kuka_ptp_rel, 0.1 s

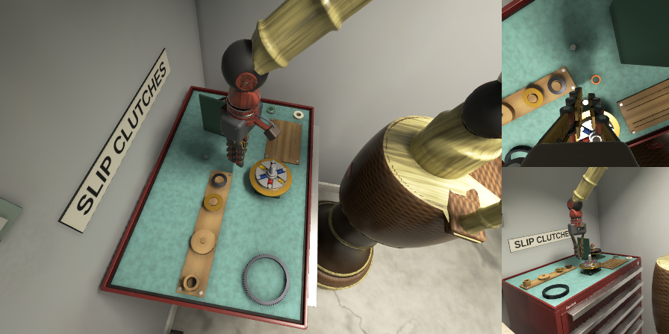R joints -21 14 31 90 0 44 36, 561 207 78, 1 0 -100, -25 -97 0, 11. Torso joints 310. Camera 452 542 609, 11 -51 -85, -94 -33 8

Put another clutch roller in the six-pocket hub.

PTP_REL {A1 0.06, A2 -0.77, A3 0.44, A4 1.16, A5 -0.01, A6 -0.66, A7 1.09}
GRIP(7.3)
